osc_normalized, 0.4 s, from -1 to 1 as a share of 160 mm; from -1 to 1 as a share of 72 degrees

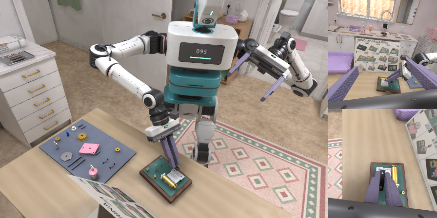R 581 -88 899, 42 38 -82, 67 -74 0, 13. L 450 132 1192, 72 -63 -30, -56 -78 29, 128. Base. Camera 1086 -131 1562, -78 -2 -62, -7 100 6

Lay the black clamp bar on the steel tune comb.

[0.053, 0.109, -0.046, 0.004, 0.000, 0.077, 0.86, 0.000, 0.000, 0.000, 0.000, 0.000, 0.000, -1.00, 0.000, 0.000, 0.000]
